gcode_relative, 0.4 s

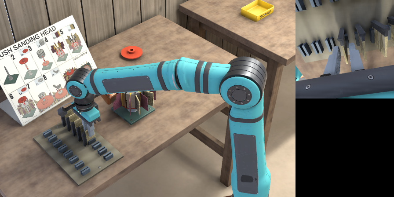R 570 345 869, -1 0 -100, 100 9 -1, 18. Camera -521 830 2025, 62 -43 -65, -59 -81 -3

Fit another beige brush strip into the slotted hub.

G91 G1 X-0.5 Y-0.3 Z-2.6 A0.3 B-0.4 C-0.5 S4.6
